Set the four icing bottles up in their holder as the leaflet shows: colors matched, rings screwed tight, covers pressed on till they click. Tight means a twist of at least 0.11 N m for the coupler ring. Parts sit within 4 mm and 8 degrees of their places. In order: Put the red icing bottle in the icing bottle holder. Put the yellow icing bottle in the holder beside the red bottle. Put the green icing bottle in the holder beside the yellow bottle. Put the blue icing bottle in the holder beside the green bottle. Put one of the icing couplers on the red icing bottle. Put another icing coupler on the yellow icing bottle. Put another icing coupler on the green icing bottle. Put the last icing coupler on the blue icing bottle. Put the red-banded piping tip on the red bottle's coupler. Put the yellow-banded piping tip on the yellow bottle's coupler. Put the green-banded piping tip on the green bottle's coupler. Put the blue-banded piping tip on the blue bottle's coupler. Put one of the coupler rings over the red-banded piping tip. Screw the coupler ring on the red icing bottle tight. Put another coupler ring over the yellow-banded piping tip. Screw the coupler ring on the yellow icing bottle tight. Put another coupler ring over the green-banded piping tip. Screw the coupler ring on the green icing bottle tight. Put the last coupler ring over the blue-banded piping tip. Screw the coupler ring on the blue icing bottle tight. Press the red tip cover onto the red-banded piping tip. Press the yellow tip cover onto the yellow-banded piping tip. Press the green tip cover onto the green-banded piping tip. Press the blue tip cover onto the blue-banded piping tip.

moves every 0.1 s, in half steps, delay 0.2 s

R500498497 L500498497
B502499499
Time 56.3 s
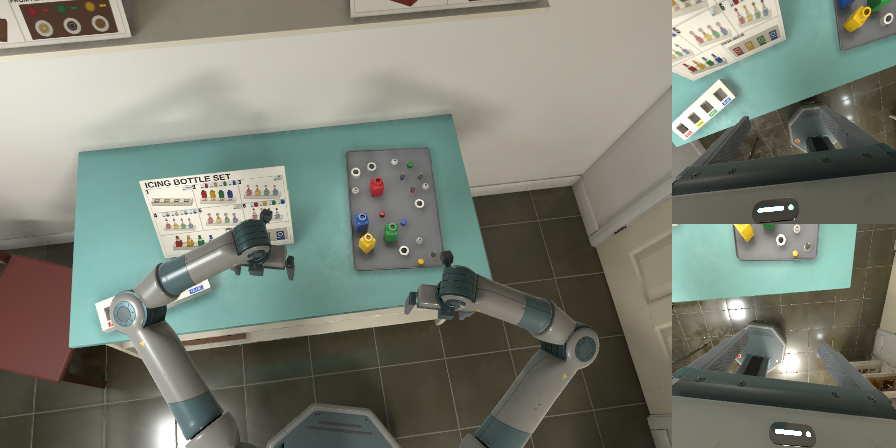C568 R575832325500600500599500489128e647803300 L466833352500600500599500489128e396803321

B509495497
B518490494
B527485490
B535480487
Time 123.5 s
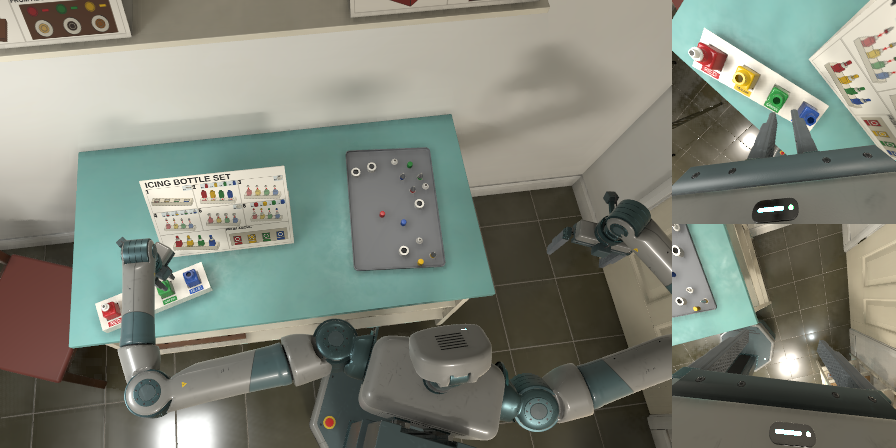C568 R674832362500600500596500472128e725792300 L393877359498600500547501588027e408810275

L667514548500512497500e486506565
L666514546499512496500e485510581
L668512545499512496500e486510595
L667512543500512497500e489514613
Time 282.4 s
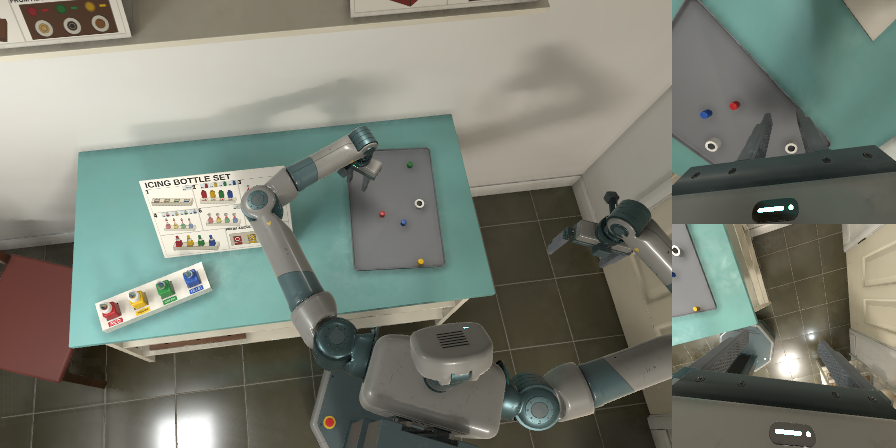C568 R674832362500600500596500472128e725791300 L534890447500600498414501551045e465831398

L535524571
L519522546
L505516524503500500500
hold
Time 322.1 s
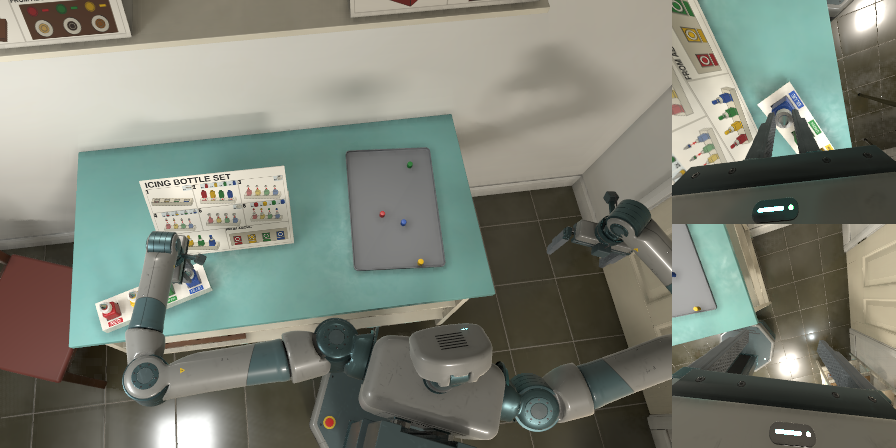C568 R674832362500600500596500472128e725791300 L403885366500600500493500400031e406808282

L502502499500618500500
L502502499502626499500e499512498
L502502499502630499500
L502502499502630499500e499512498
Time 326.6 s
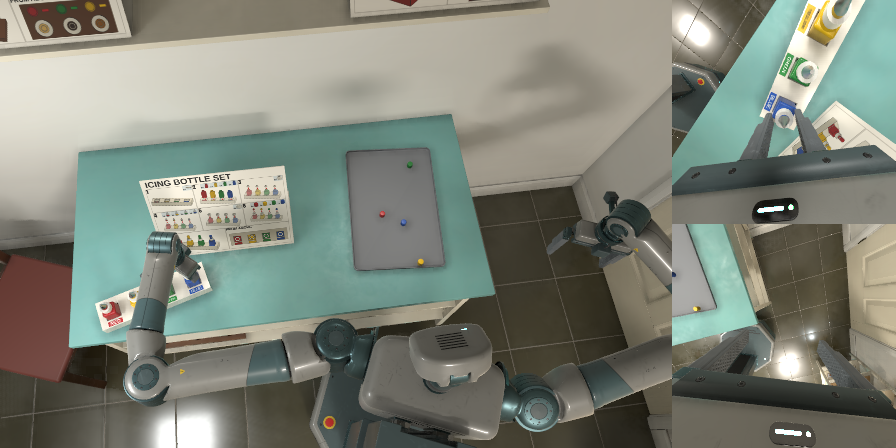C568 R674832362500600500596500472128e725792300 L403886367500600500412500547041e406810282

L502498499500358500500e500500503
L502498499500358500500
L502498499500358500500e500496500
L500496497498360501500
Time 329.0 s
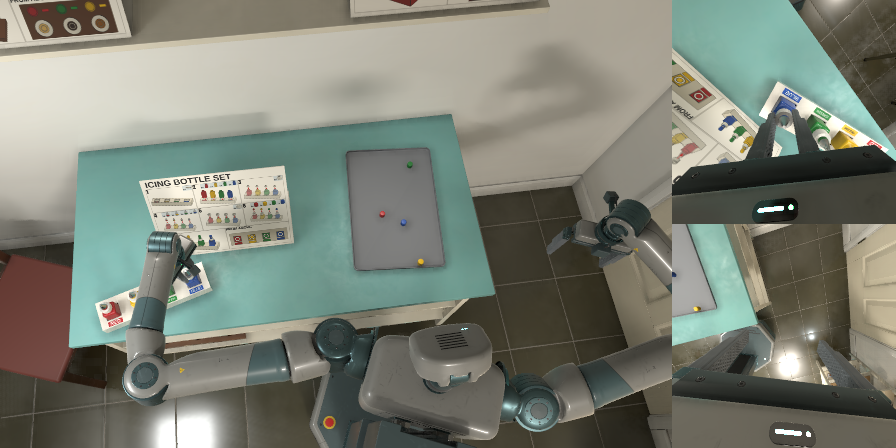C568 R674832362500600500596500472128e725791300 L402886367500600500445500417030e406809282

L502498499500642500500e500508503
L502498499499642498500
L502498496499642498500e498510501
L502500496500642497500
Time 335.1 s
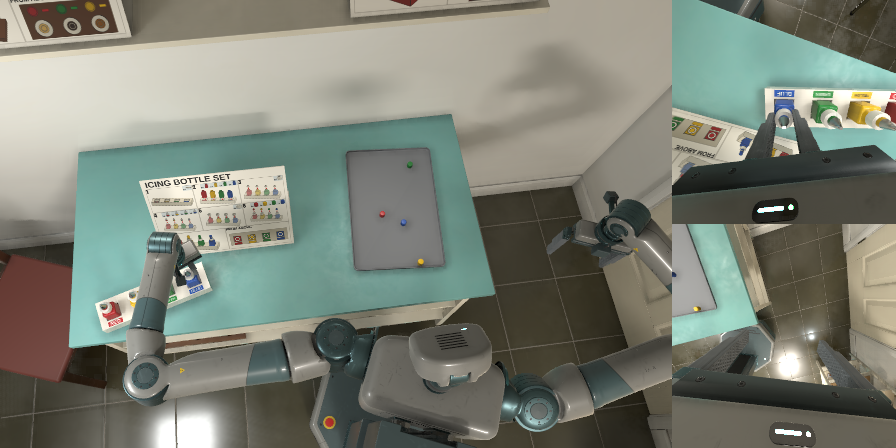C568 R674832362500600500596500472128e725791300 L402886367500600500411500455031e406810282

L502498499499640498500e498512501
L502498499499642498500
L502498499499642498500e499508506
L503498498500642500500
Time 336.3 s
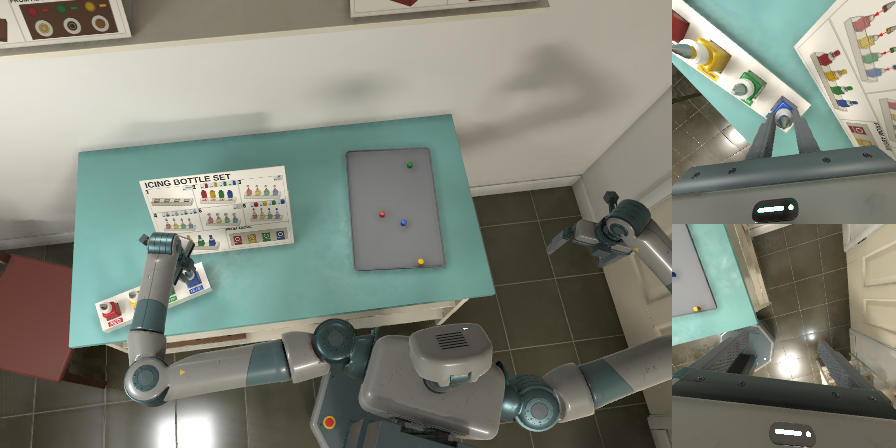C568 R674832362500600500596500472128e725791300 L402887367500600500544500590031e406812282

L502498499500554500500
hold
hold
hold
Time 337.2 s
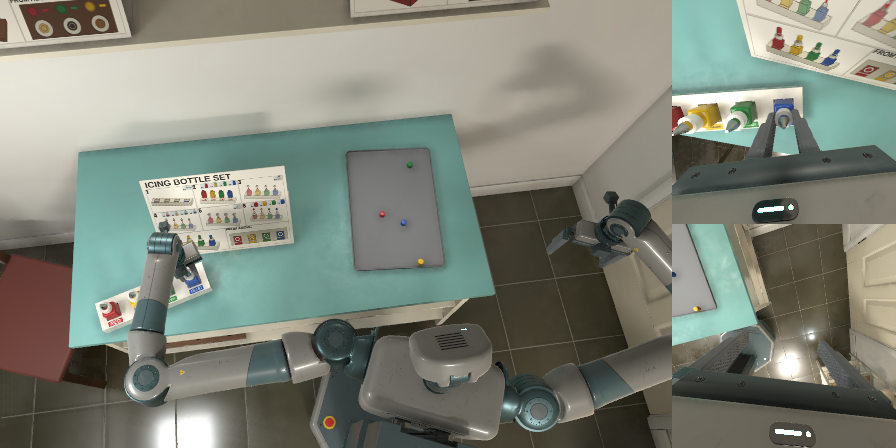C568 R674832362500600500596500472128e725792300 L403887366500600500589500546031e406813282

hold
hold
hold
L502498499502510499500
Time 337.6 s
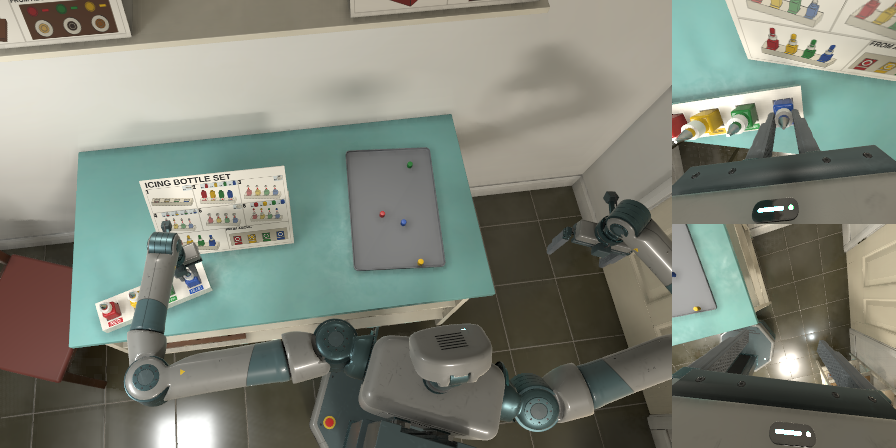C568 R674832362500600500596500472128e725792300 L403887367500600500592500539031e406812282

L502498499502516499500
L502498499500516500500e500508503
hold
hold
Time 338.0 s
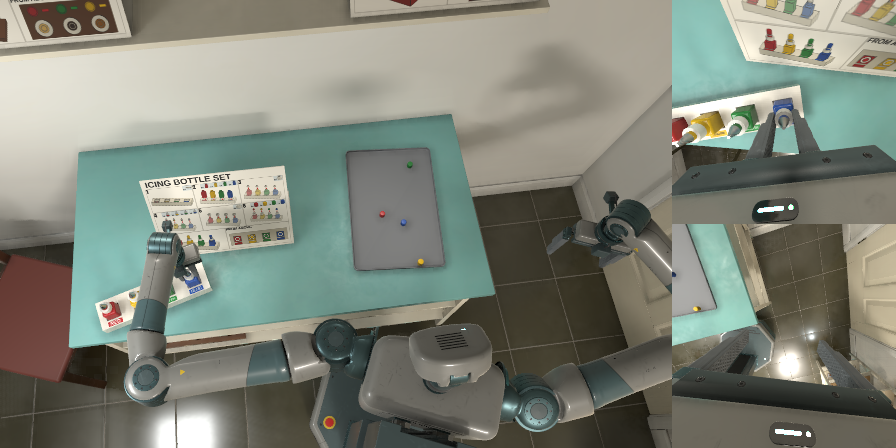C568 R674832362500600500596500472128e725792300 L402887367500600500594500535031e406812282

hold
hold
hold
L502498499502504499512
hold
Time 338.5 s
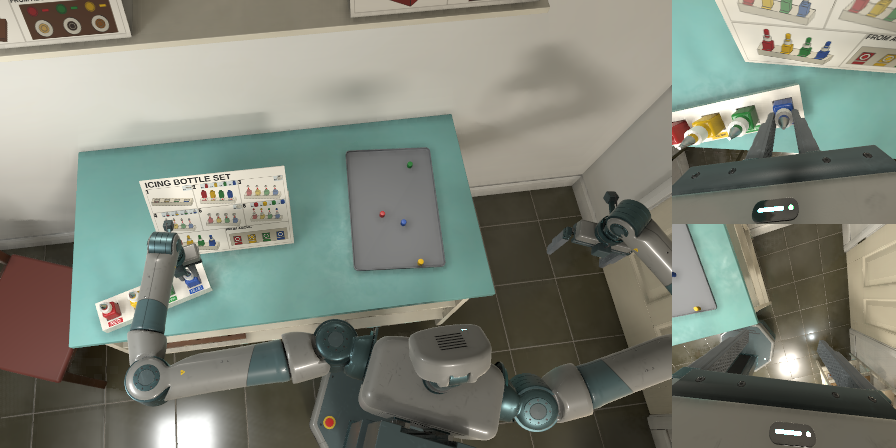C568 R674832362500600500596500472128e725792300 L402887367500600499594500533030e406813282

hold
hold
L499488496
L500470497
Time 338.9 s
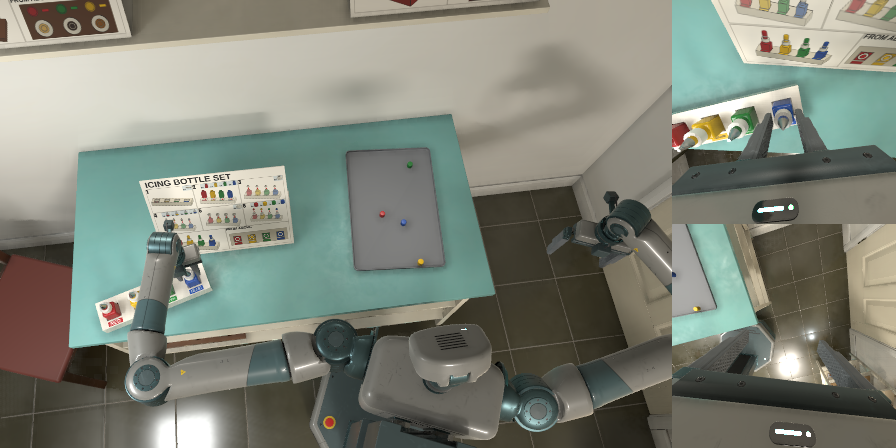C568 R674832362500600500596500472128e725792300 L403887367501600500595499531042e406813282

L502446496
L503420498
L517412503e499492508
L541422515
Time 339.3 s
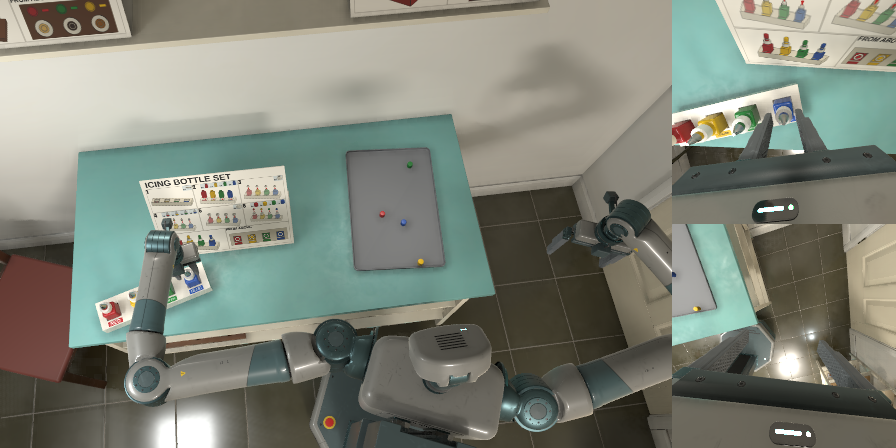C568 R674832362500600500596500472128e725792300 L403881367501600500595499531042e406813282

L577450527500500500489
L614480543
L641502552
L654516557e491510599
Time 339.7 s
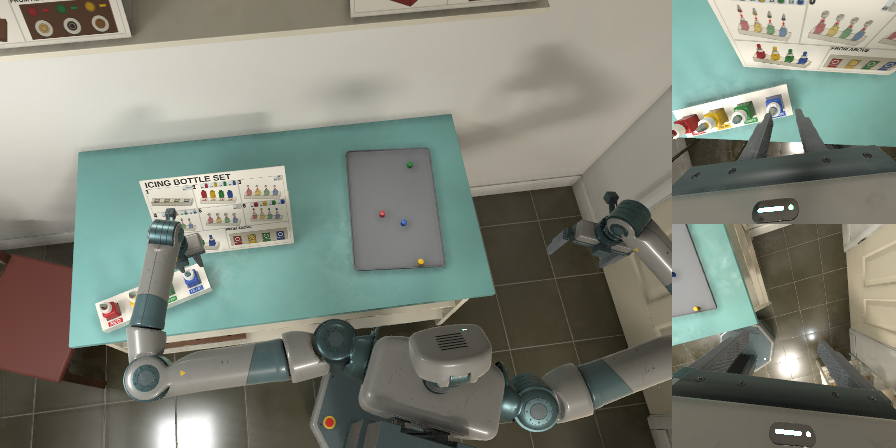C568 R674832362500600500596500472128e725792300 L411870370500600500595500531032e406811284

L659522557e494516614
L660524558e498520626
L660526558e506520640
L662526557e515526651
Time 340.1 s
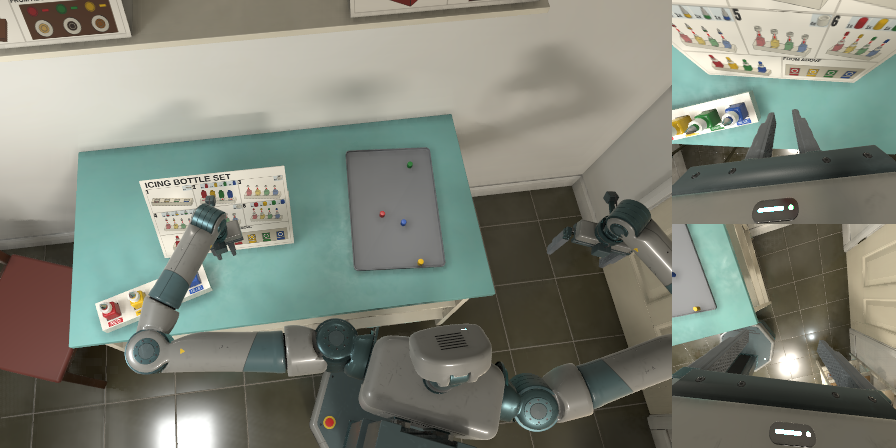C568 R674832362500600500596500472128e725792300 L436872379499600500595501531031e404812299

L662526557
L662526557
L660526558
L660526558
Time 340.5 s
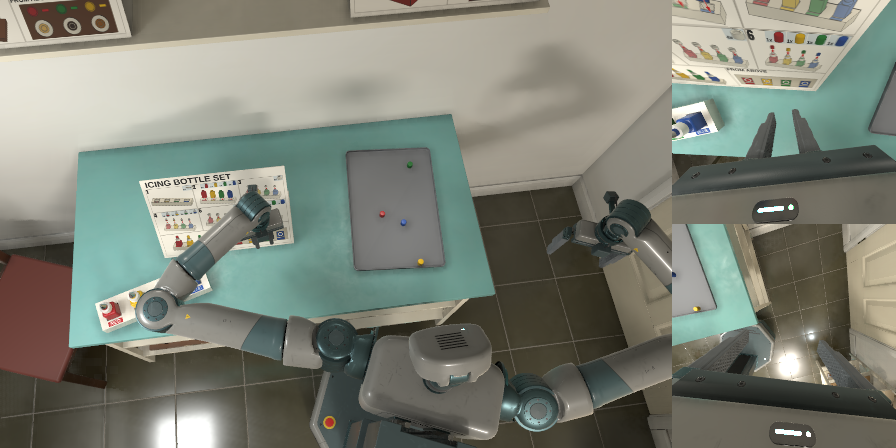C568 R674832362500600500596500472128e725792300 L463877390500600500595500531031e406816323

L660526558
L659526557
L659526557
L659524557e621534647
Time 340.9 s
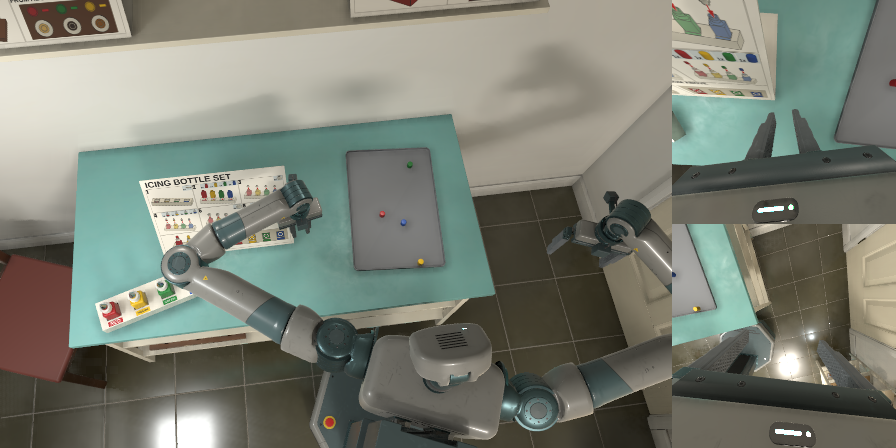C568 R674832362500600500596500472128e725792300 L490882400500600500595500531031e416822352

L659524557e627528635
L659524557
L657526558
L656524559
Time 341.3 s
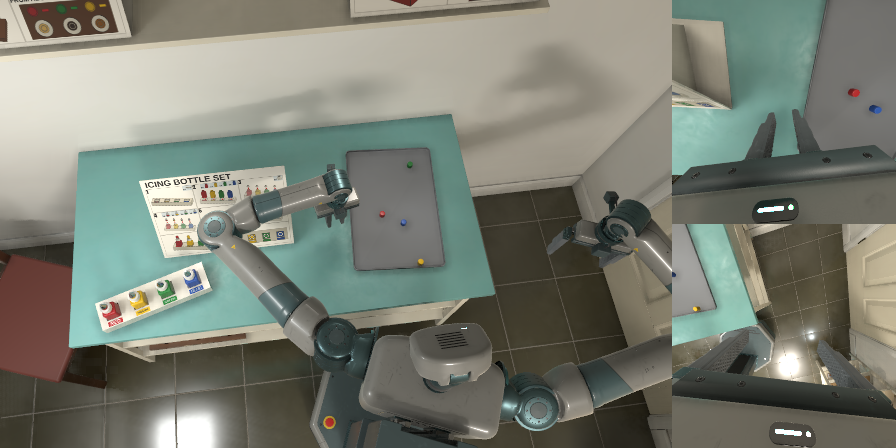C568 R674832362500600500596500472128e725792300 L517887410500600499595500531031e435828378

L645526555
L626528546
L595528534
L561528522
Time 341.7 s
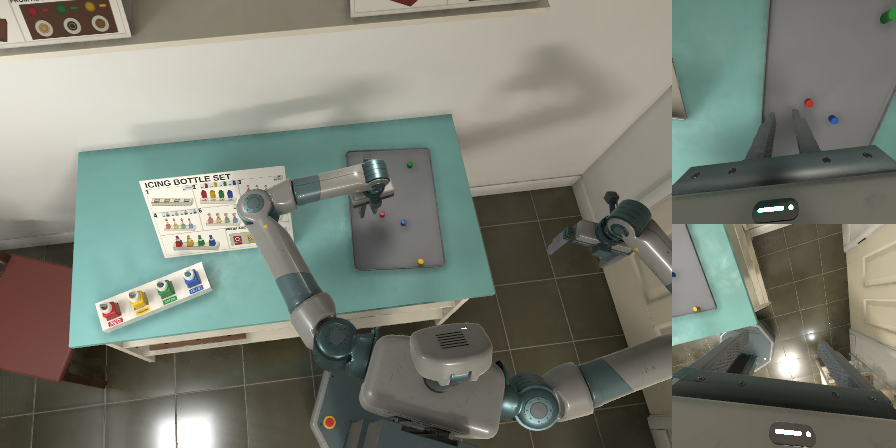C568 R674832362500600500596500472128e725792300 L543891420500600499595500531031e459833395

L532524513
hold
hold
hold
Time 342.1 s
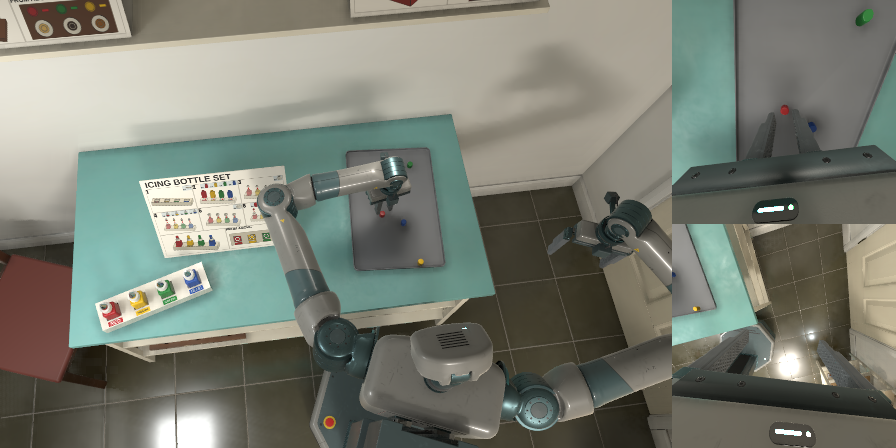C568 R674832362500600500596500472128e725792300 L554896424500600500595500531031e472836401

hold
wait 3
L496498498
hold
hold
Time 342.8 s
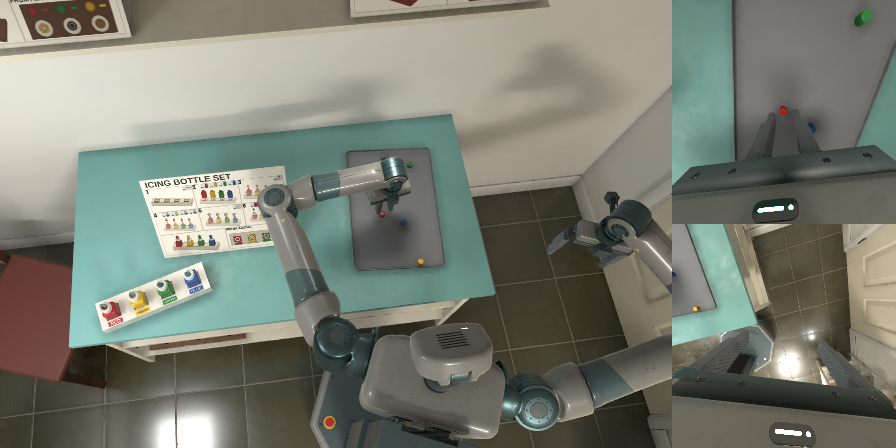C568 R674832362500600500596500472128e725792300 L554896424500600500595500531031e472837401

hold
L499514498
L499530498
L499546498
L500550497
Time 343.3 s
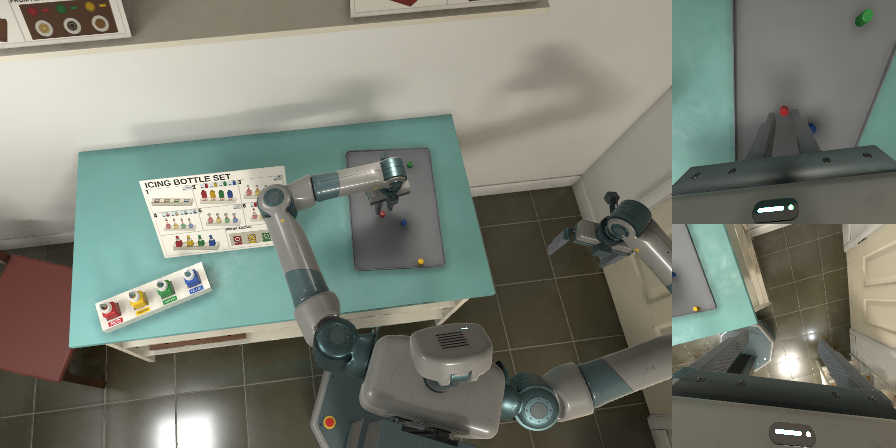C568 R674832362500600500596500472128e725792300 L554897424501600500595499531031e472837401

L500542497
L499530498
L499514498
hold
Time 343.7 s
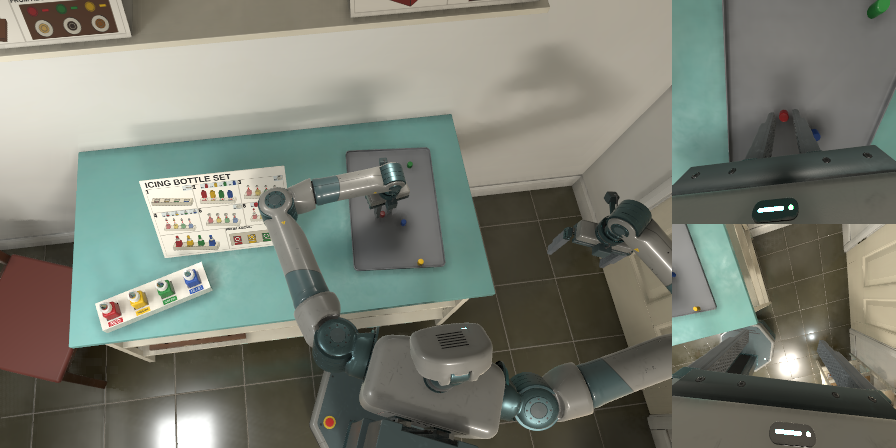C568 R674832362500600500596500472128e725792300 L554905424500600500595500531031e472841400

hold
L499500498500500500469
hold
hold
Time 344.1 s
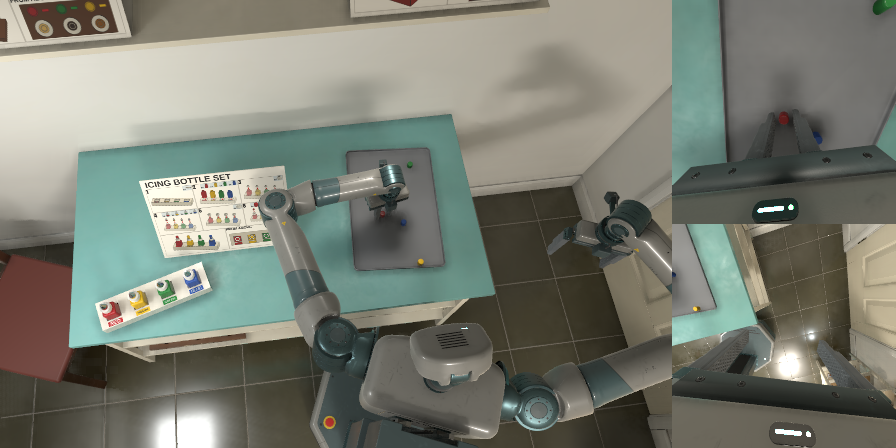C568 R674832362500600500596500472128e725792300 L554907424500600500595500531030e472842400

hold
L499496498
L499482498
L493464498
L472444489500498500500
L446434478500496500500
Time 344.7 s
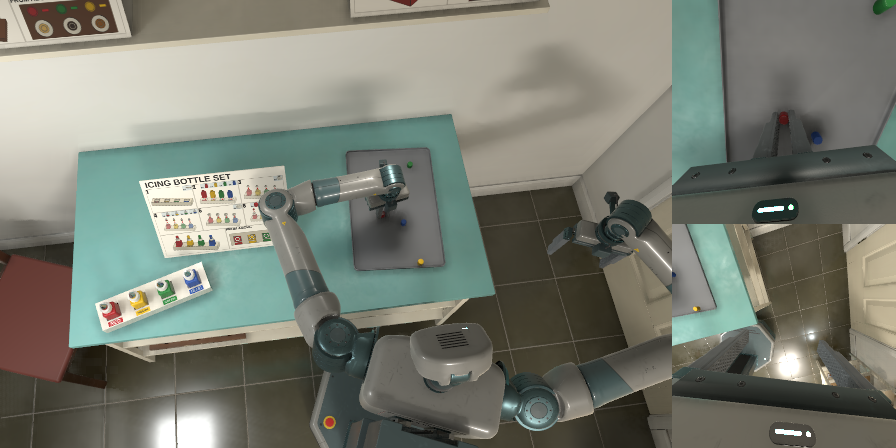C568 R674832362500600500596500472128e725792300 L554906424500600500595500531018e472842400

L415436466500492500500
L392448455498490501500
L377462452498488501500
L373470450498486501500e387468432
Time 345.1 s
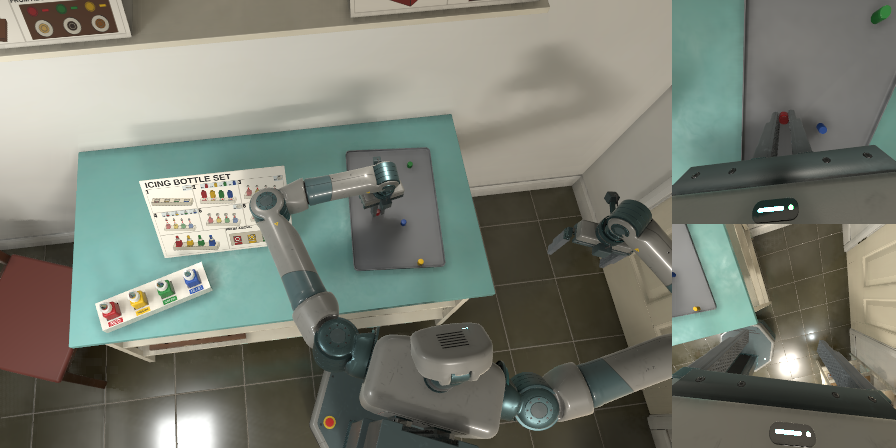C568 R674832362500600500596500472128e725792300 L547897421501600501594499533018e465837398

L370476449498484501500e387470422
L369476448498484501500
L369478448498482501500
L369478448498482501500
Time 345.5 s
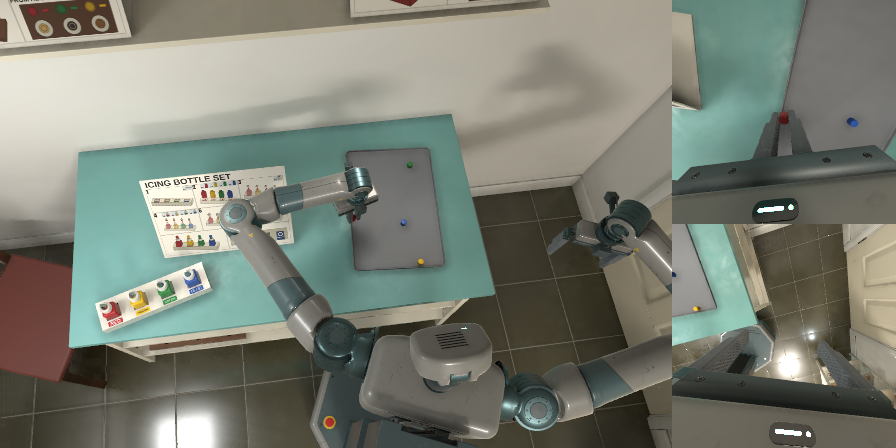C568 R674832362500600500596500472128e725792300 L526891413500600501591499540018e445832386

L372476448498484501500
L370476449498484501500
L372476448498484501500
L372476448500484500500
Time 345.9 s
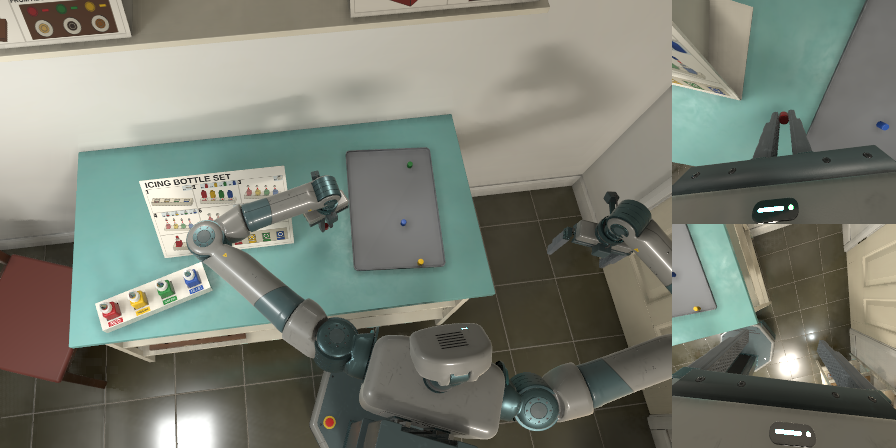C568 R674832362500600500596500472128e725792300 L504887405500600500587500550018e427827368

L372476448500484500500
L371476446500484500500
L371476446498482501500
L372476448498482501500e461470367
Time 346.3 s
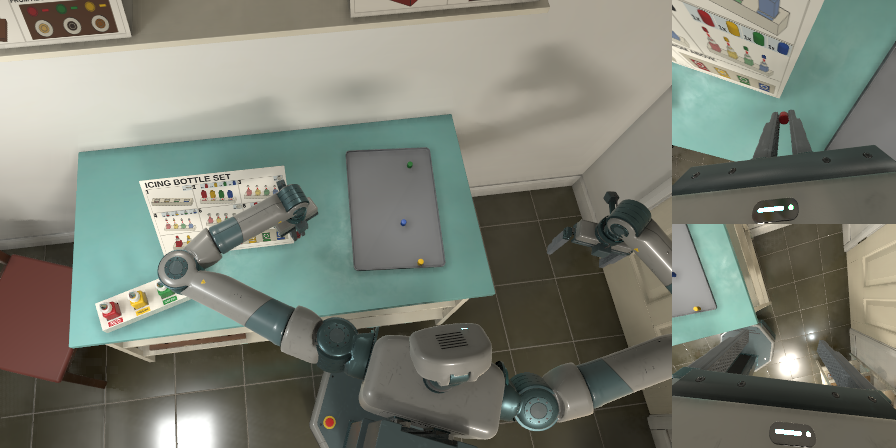C568 R674832362500600500596500472128e725792300 L479883395500600500581499558018e410819340

L370476449500484503500
L372476448501484502500
L372476448501484502500
L372476448500484500500
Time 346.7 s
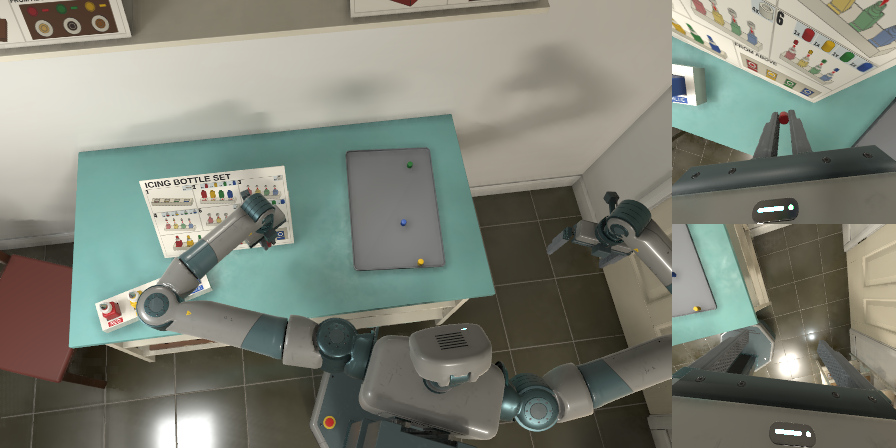C568 R674832362500600500596500472128e725792300 L460880388501600500576500565018e406815322

L372476448498484501500e499482394
L372476448498484501500e503486403
L372476448500482503500e506490411
L372476448500482503500e508490424
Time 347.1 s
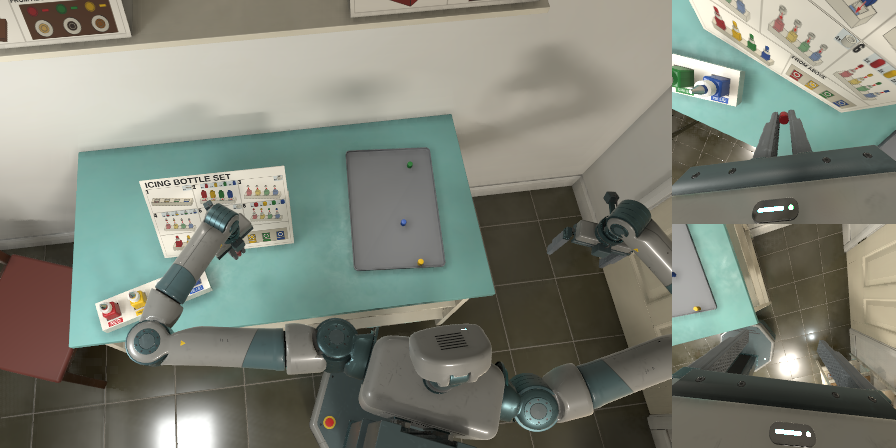C568 R674832362500600500596500472128e725792300 L438876379501600500569499572018e404811301

L371476446500482503500e510488433
L371476446501484502500e510492440
L372476448501484502500e510490450
L372476448501484502500e509494461
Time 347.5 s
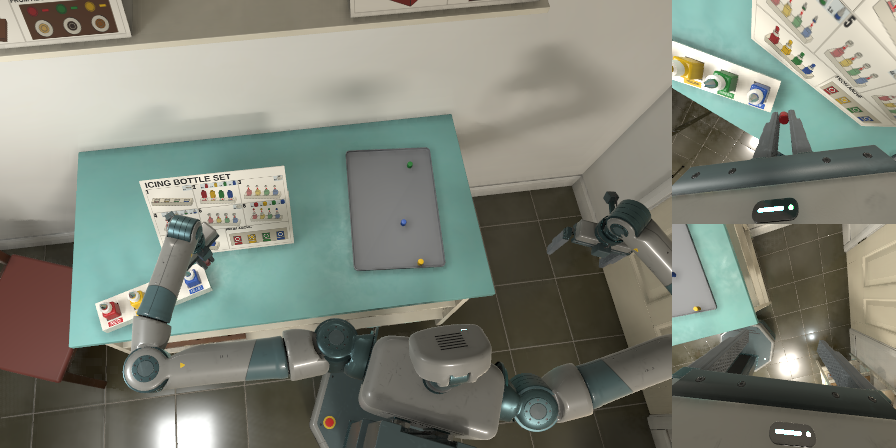C568 R674832362500600500596500472128e725792300 L413872370501600500560500580018e406809284

L372476448498484501500e507492472
L372476448500484503500e504496482
L372476448500484503500
L372476448500484503500
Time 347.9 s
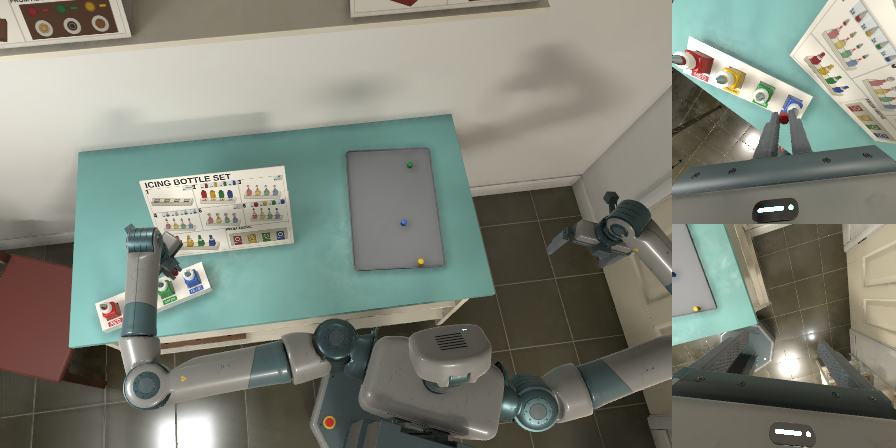C568 R674832362500600500596500472128e725792300 L394869362501600500554499584018e407808279

L372476448500484503500
L372480448500484503500
L370486449500484503500e493498530
L373496450500486503500e490506540
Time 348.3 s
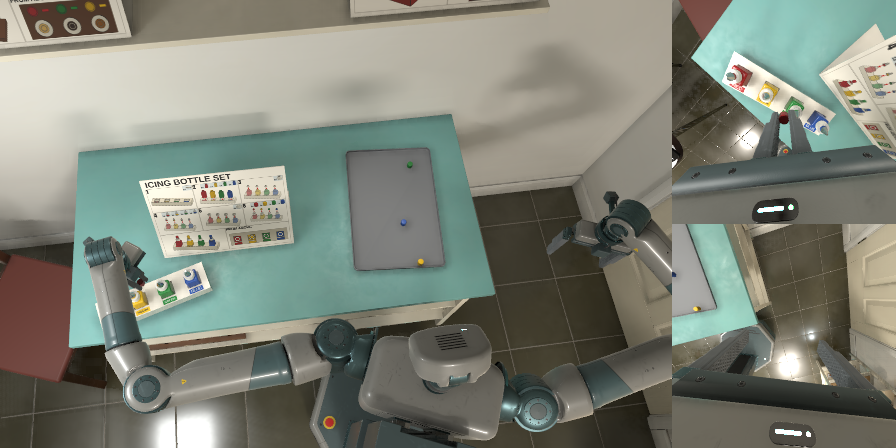C568 R674832362500600500596500472128e725792300 L372865354501600500546499589018e407807277

L384512454500490503500
L404528461
L435536473
L464534485
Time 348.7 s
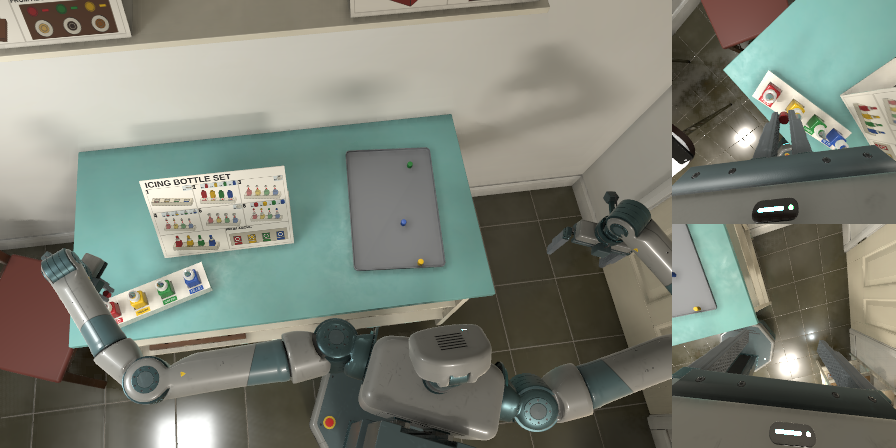C568 R673832362500600500596500472128e725792300 L348865345502600500538499593018e406807285

L485522494
hold
L500502500
hold
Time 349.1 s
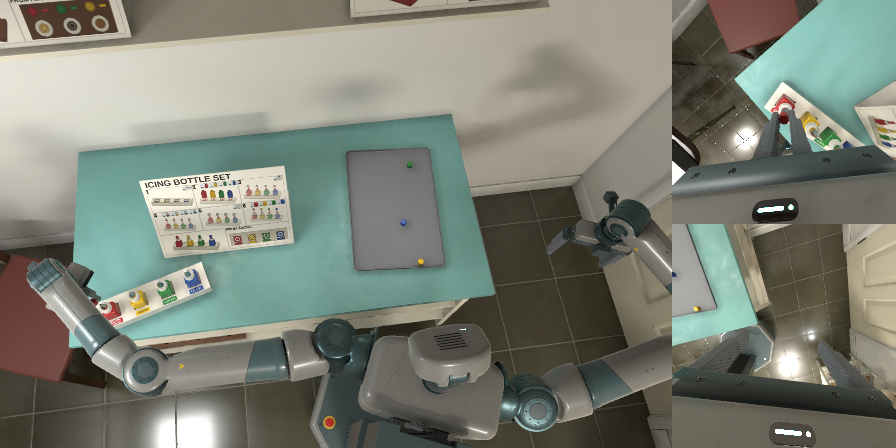C568 R674832362500600500596500472128e725792300 L341870342501600500537500593018e405809287

hold
hold
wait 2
L505496496
hold
